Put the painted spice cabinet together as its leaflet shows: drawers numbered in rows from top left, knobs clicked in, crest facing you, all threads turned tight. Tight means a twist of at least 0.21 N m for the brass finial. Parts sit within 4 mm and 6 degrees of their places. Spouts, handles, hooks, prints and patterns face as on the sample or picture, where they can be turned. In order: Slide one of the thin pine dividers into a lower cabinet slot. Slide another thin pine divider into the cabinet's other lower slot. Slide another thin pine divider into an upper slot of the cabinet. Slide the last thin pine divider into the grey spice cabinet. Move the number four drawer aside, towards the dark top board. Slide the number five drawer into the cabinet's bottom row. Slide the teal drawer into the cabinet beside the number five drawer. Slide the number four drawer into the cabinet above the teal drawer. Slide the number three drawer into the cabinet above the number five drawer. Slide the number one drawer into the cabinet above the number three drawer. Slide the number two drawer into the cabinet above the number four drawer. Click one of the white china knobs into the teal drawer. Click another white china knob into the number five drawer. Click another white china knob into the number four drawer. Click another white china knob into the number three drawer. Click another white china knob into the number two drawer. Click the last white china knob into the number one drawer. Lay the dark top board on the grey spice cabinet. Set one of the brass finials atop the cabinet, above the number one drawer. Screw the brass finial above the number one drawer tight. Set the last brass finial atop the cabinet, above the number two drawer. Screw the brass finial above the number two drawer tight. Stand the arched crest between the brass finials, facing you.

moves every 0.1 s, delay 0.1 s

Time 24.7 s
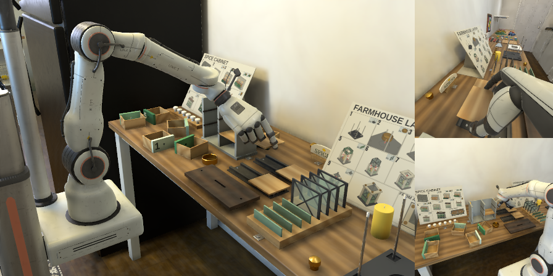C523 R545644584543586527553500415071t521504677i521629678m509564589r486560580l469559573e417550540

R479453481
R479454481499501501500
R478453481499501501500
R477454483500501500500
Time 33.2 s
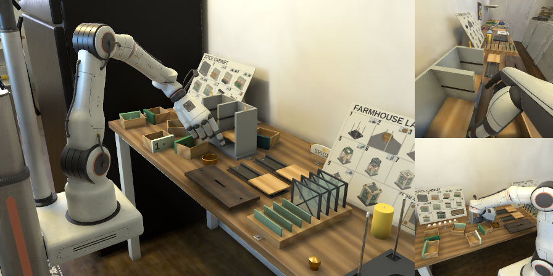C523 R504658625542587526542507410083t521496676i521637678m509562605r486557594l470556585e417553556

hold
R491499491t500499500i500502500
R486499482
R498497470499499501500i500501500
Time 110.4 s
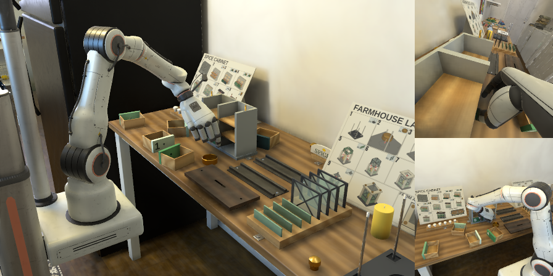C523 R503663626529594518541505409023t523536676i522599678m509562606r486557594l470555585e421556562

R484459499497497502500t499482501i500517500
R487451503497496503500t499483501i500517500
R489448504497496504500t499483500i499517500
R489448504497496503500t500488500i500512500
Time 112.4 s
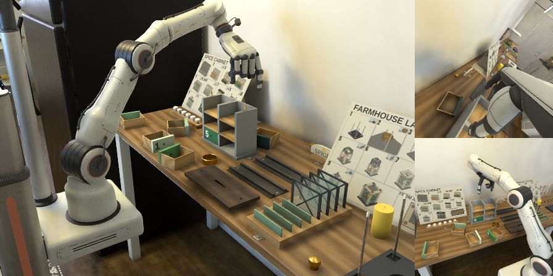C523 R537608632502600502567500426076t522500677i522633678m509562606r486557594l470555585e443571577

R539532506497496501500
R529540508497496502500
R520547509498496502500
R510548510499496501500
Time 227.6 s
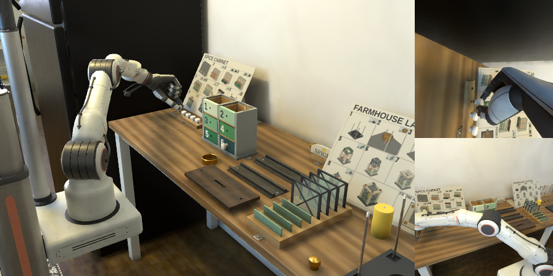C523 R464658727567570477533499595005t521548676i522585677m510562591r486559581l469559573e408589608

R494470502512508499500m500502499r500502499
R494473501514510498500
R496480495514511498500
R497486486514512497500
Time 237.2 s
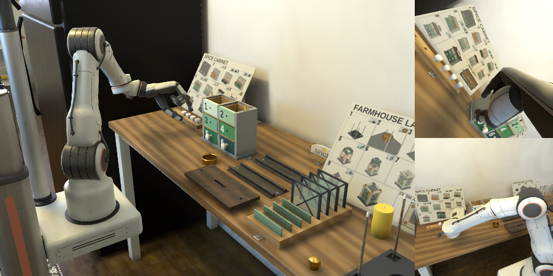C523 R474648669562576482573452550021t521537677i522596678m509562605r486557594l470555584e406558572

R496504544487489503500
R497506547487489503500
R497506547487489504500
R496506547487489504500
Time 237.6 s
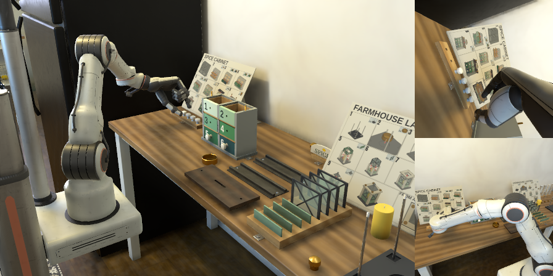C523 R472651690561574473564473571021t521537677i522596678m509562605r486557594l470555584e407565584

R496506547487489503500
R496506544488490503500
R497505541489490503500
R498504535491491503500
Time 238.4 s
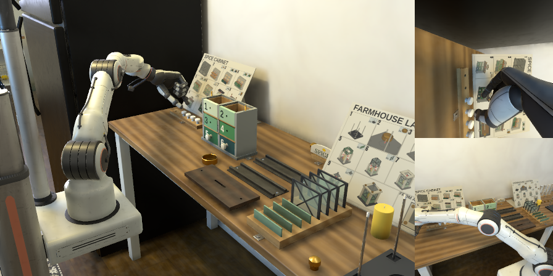C523 R470655718562570465549501587021t521537677i522596678m509562605r486557594l470555584e409590608

hold
hold
R500507499
R500514498
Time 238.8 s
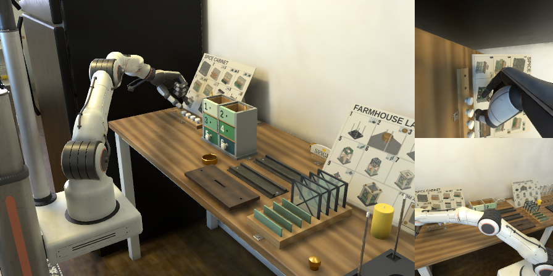C523 R470655718562570465549500587021t521537677i522596678m509562605r486557594l470555584e409589607

R500515498
R499512498
R499510499500499500500
R499509499
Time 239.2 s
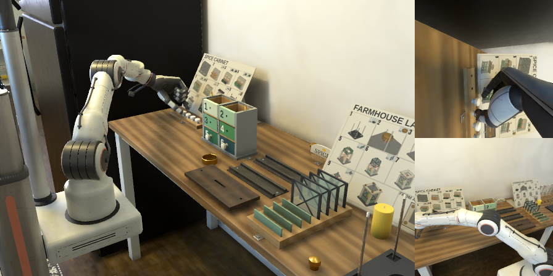C523 R470662718562570465549500587021t521537677i522596678m509562605r486557594l470555584e409590608

R500505499
hold
hold
hold
Rt500507499i500496500
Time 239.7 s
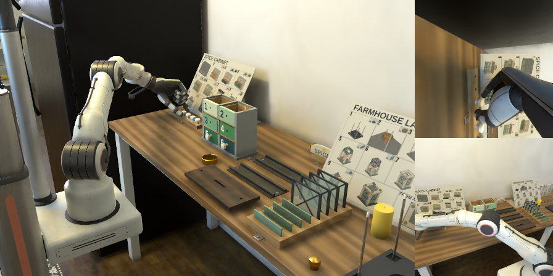C523 R470664718562570466548500588021t521537677i522596678m509562605r486557594l470555584e409591609

Rt500512500i500490501
Rt500511500i500489501
Rt500501500i500498500
Rt501507498i501493497m500500498r500500498l500500499
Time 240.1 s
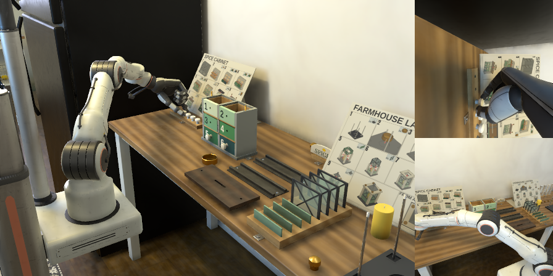C523 R470664718562570466548500588007t521547677i522588679m509562605r486557594l470555584e409591608

Rt501514495i502487495m500499495r500500496l501500496
Rt502518495i503484495r500500496
Rt502517495m500500495r500500496l501501496
Rm500500495r500500496l501501496
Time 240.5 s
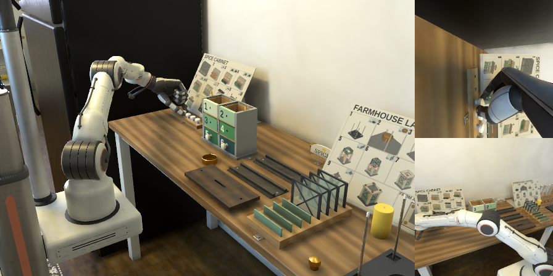C523 R470664718562570466548501588004t521548676i522586678m509561601r486557590l470555581e409591608

Rr500500496
Rm500500496r499501496l500501497
Rm500500496r499501496l500501497
hold
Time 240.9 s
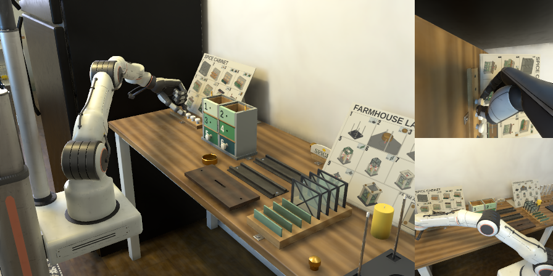C523 R470664718562570466548500588004t521548676i523586678m509562595r486557585l470557576e409591608

R500492498m500500496r500501496l500501497
R500480498
R498470500503502499500m500501497r500502498l500501498
R496467502508505498500
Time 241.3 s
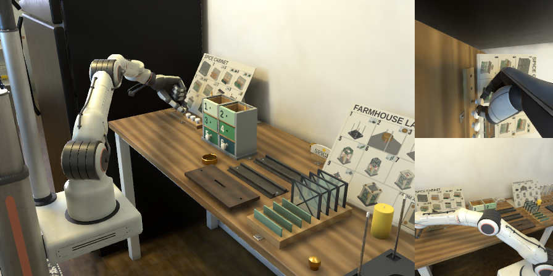C523 R470659718562570466548500588004t521548676i523586678m509562591r486558581l469558573e409590608

R494469502511507496500m500502498r499502499l500501499
R495471500513508495500
R495478492514509495500
R498483481515509494500
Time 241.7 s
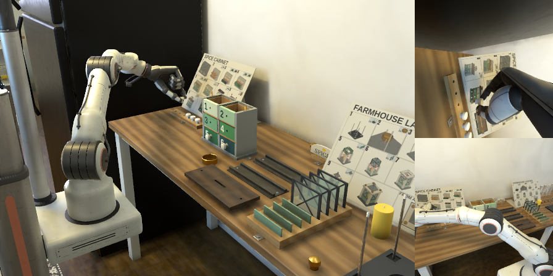C523 R468646719563572472557482580005t521548676i523586678m510564589r485560580l469560572e407587606

R500488471514509494500
R502492463514509495500
R503496458514509495500
R504498453513509495500
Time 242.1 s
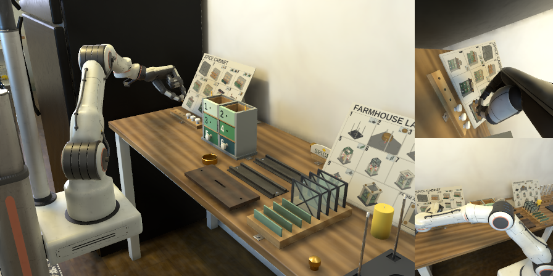C523 R468642707566573481564460566005t521548676i523586678m510564589r485560580l469560572e405575596

R505499449513510495500t503516495r500501499
R506500449513510495500
R506501448514510495500
R506501448514511495500
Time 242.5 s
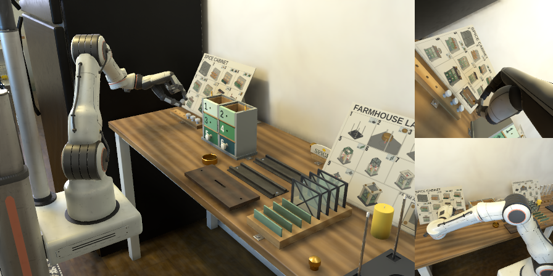C523 R470641686569571488567442546005t522549676i523587678m510564589r486561579l469560572e404565584

R506500448513511495500
R507501447513511494500
R507501448513511494500
R507502449513511495500
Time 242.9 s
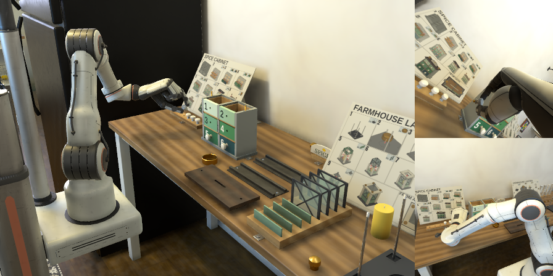C523 R473641664574567494566429522005t522549676i523587678m510564589r486561579l469560572e404559574

R509502449514511495500
R511503451514511495500
R514504454513511495500
R517505456513511495500
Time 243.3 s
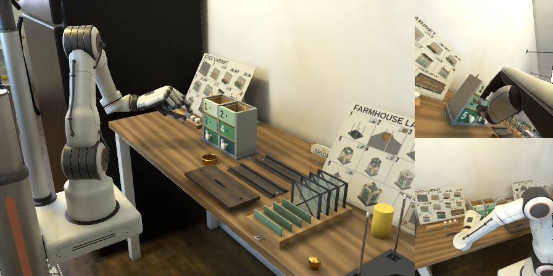C523 R476642644578562499562422496005t522549676i523587678m510564589r486561579l469560572e404556567

R520505459514510495500
R522507460514511495500
R525508463514511495500
R528509466514511495500
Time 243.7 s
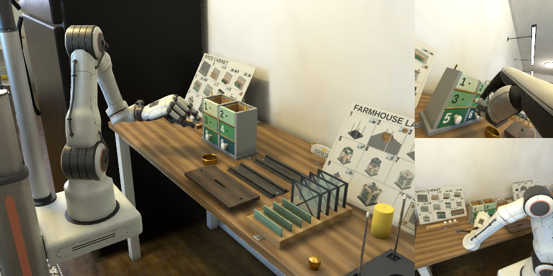C523 R485644627583556501554421470005t522549676i523587678m510564589r486561579l469560572e406555566

R530509468514510495500
R531510468514510495500
R529509473512509495500
R526507481509508496500
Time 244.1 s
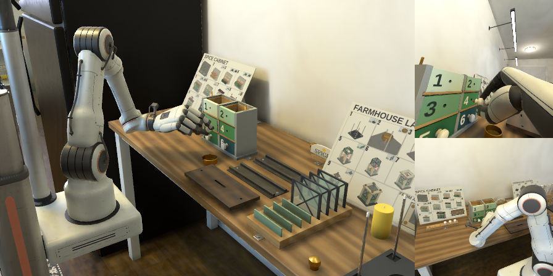C523 R498648613587549501542426447005t522549676i523587678m510564589r486561579l469560572e412557569

R520504491506505498500
R513501498t503516495i501485496
R507500501
hold
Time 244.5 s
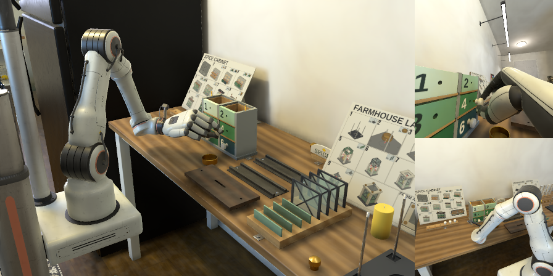C523 R506649611588547500537429440005t522549676i522587678m510564589r486561579l469560572e417559572

R501500500
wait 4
R500500499
hold
hold
hold
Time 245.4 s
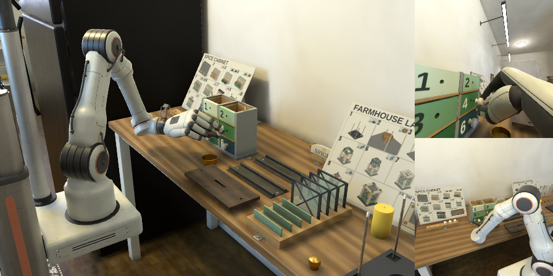C523 R506649611588547500537429440005t523549676i522587678m510564589r486561579l469560572e417559573

R501500499
R502500500500501501500
R503500501499501501500
R504500501499500501500
R504500501499500501500
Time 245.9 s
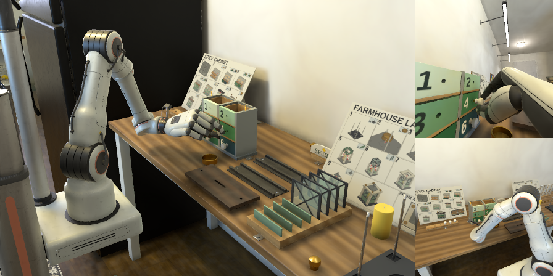C523 R507650611588548498537429440005t523549676i522587678m510564589r486561579l469560572e418560574

R503499501500500501500
R503499501t501515495i503484494
R503499500
R503500500
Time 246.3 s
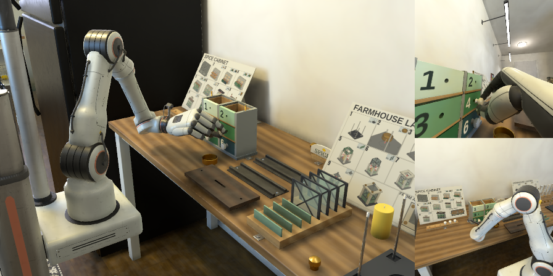C523 R509650612587549498538429440005t523549676i522587678m510564589r486561579l469560572e418560574

R503499501
R504499501
R504499501
R503499501
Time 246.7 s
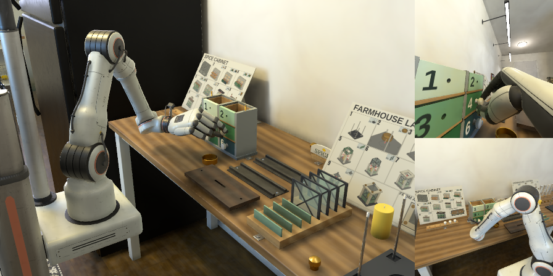C523 R511650613587549498538429440005t523549676i522587677m510564589r486561579l469560572e419560574

R503499501
R503500501
R500499499
hold
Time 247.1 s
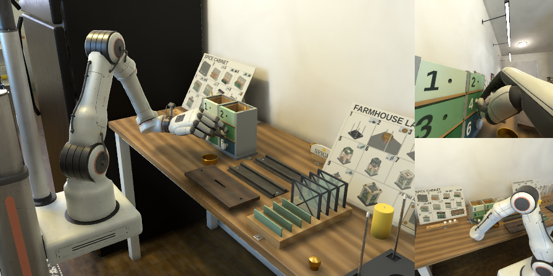C523 R511650613587549498538429440005t522549676i522587677m510564589r486561579l469560572e419560574

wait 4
Rt501514496i502487496
R501500499t500506499i500495499
Rt500499500i500501500
Rt500499500i500501500
Rt500498500i500501500
Rt500498500i500502500
Rt500495500i500504500m500500501r500500501l500500501
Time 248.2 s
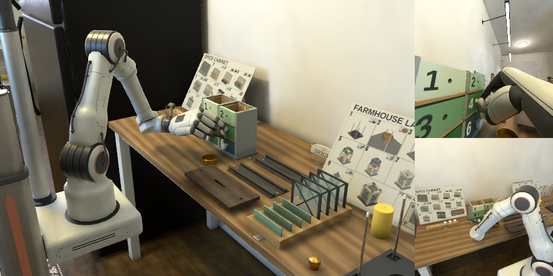C523 R511650613587549498538429440009t522546676i522589678m510564589r486561579l469560572e419560574

Rt500492500i500507500m500500503r500499502l500499502
Rm500498510r500497509l501497507
Rt500495500m499499508r500498506l502495507
Rm499500509r500496506l501498507
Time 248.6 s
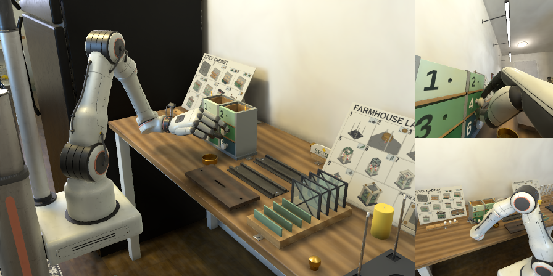C523 R511650613587549498538429440019t522539676i522596678m510562595r486558585l469557577e419560574

Ri499500500m499502505r500498505l500500504
Rm500500503l500501504
Rm500500503r500500503
Rr500501502l501500502
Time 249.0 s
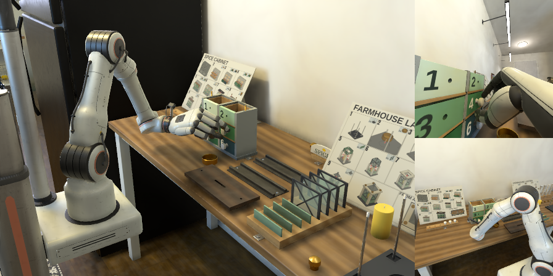C523 R511650613587549498538429440022t522537676i522597678m509563601r486556591l469556582e419560574

R499499499m500500503r500501502
R491499494
R480497489m500499502
R472487496497498502500
R468476510494496503500m500500501
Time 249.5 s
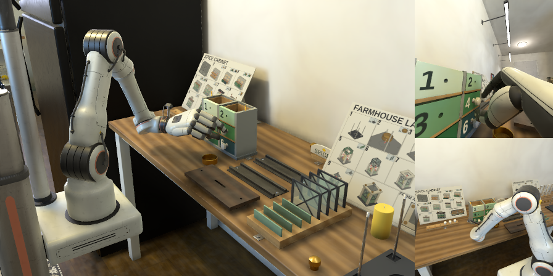C523 R507650611587549498538429441021t522537676i521597678m509562605r486557593l470556584e417559573

R468469521492495504500
R469469527491494505500
R472474534490493506500
R475481541488491506500
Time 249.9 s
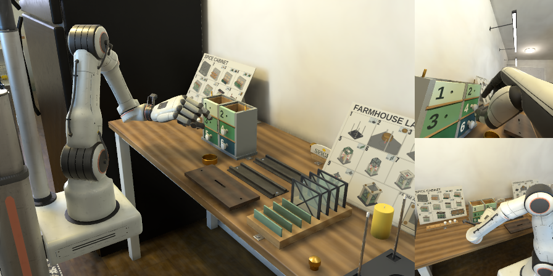C523 R494640618585553499545426450021t522537676i521597678m509562605r486557593l470556584e409554563

R479488547487490507500
R482494548487490507500
R484498550487490507500
R485501551487489507500
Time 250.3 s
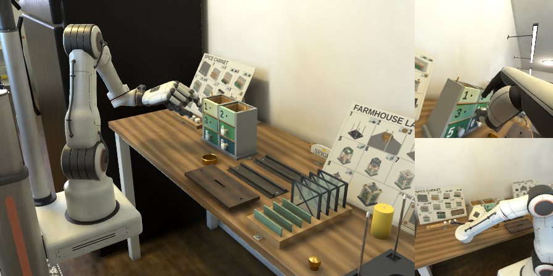C523 R484633636579561498558424470021t522537676i521597678m509562605r486557593l470556584e406554564

R486502552487489508500
R487502551487489508500
R487502552487488508500
R487503552487489508500
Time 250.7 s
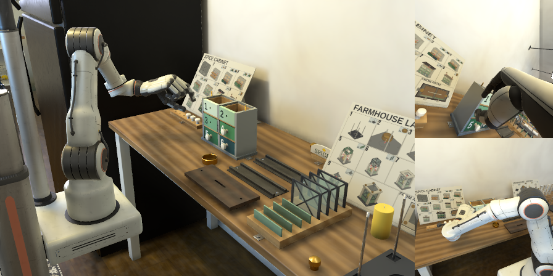C523 R477635661571570495570429497021t522537676i521597678m509562605r486557593l470556584e405558572

R487503551487489508500
R488504549487488508500
R491505544488488508500
R494506539488488507500
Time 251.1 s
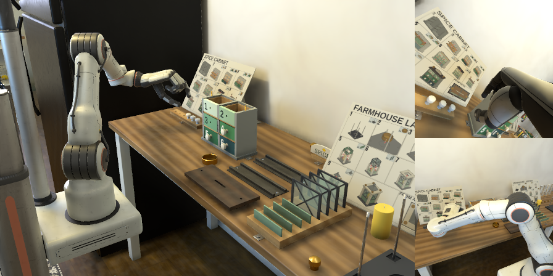C523 R471637682563577489577440522021t522537676i521597678m509562605r486557593l470556584e404564582

R497507534488489507500
R499509529488489508500
R502510525488489508500
R505511521488489508500
